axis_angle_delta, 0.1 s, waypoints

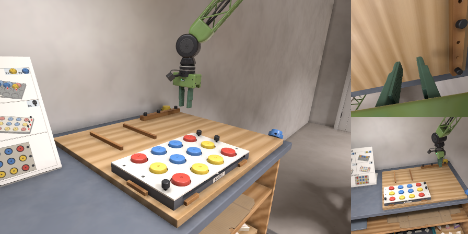R 985 -207 76, 0 1 -100, 75 -67 -1, 30. Base. Camera 1042 732 301, -2 -96 -28, -100 1 5

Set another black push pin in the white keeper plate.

position: 2.1 -7.5 -0.1; rotation: -0.54 -0.64 -0.55 0.6
base: 0.0 0.0 0.0
